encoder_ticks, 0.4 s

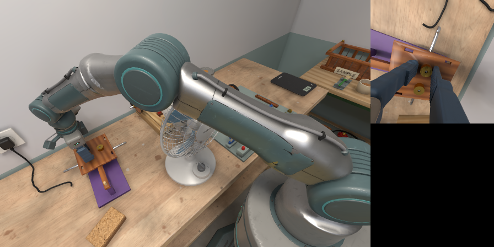R joints -23 59 60 -6 54 127, 726 270 104, 14 -3 -99, 97 -19 15, 33. Torso joints 273. Base. Camera 134 323 658, 49 -52 -70, -75 -66 -4
1789,2715,2735,1981,2662,3492,33,273,0,0,2048

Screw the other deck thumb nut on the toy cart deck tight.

1809,2708,2743,2094,2650,2794,32,273,0,0,2048
